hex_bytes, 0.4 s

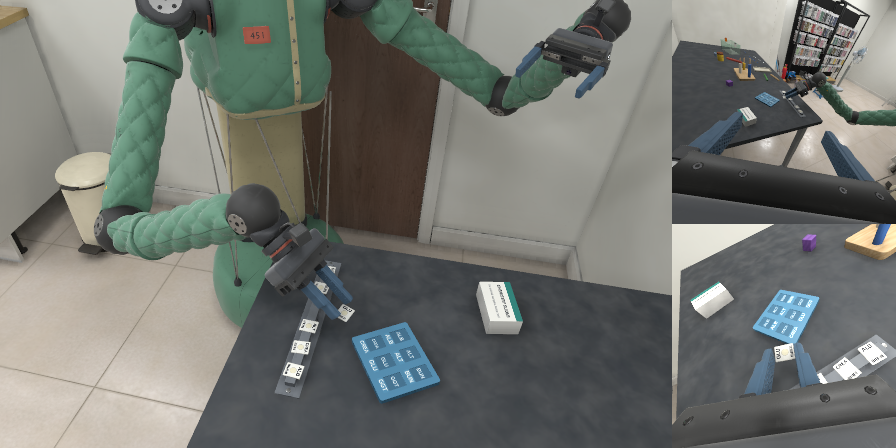R 7 645 559, 67 62 -41, -55 3 -84, 28. L 403 405 902, -67 30 -68, -71 -1 70, 110. Camera 704, 0 64 76, 100 0 0

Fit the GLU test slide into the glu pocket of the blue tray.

93F848975554795A20C377FF8007FD801800800000
